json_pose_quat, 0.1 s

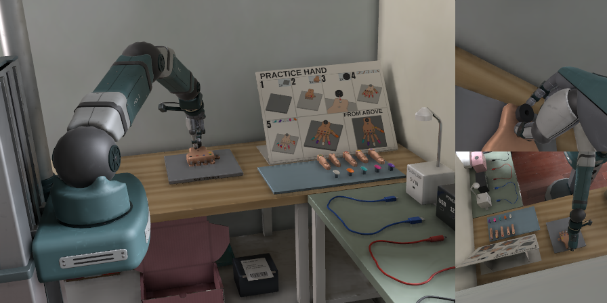R 330 720 56, 0 0 -100, 37 93 0, 20, tips 14 23 124, 16 71 126, 7 45 70. Base. Camera 169 -954 591, 14 94 -32, 98 -17 -6
{"arm": {"position": [0.330, 0.720, 0.056], "rotation": [0.002, 0.186, 0.982, 0.001], "gripper": 0.020, "thumb": [0.014, 0.023, 0.124], "index": [0.016, 0.071, 0.126], "middle": [0.007, 0.045, 0.070]}, "base": [0.000, 0.000, 0.000]}

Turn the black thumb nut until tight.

{"arm": {"rotation": [0.001, 0.186, 0.983, 0.001], "gripper": 0.012, "thumb": [-0.004, 0.030, 0.124], "index": [0.032, 0.064, 0.126], "middle": [0.006, 0.045, 0.070]}, "base": [0.000, 0.000, -0.001]}
